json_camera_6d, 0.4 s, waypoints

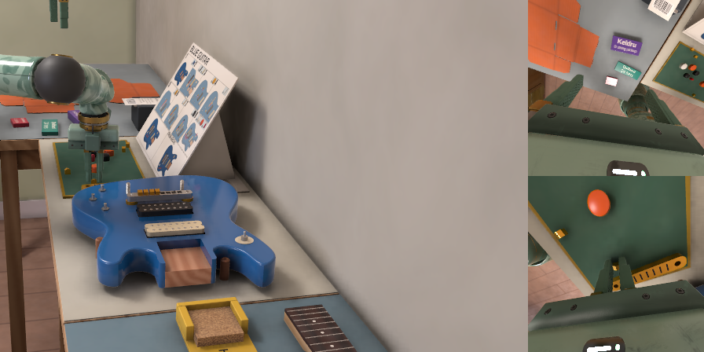R -396 1 1711, -7 94 34, 99 2 16, 12. L -586 -444 2097, -7 94 34, 47 33 -82, 110. Base. Camera 627, 7 -94 -34
{"right": {"position": [-0.396, 0.001, 1.711], "rotation": [-0.142, -0.343, 0.929, 0.987, 0.020, 0.158], "gripper": 0.012}, "left": {"position": [-0.586, -0.444, 2.097], "rotation": [0.881, -0.103, 0.463, 0.469, 0.330, -0.819], "gripper": 0.110}, "base": [0.000, 0.000, 0.000]}

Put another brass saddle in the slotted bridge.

{"right": {"position": [-0.385, -0.025, 1.691], "rotation": [-0.043, -0.339, 0.940, 0.996, 0.054, 0.066], "gripper": 0.009}, "left": {"position": [-0.586, -0.443, 2.097], "rotation": [0.880, -0.104, 0.463, 0.469, 0.330, -0.819], "gripper": 0.110}, "base": [0.000, 0.000, 0.000]}
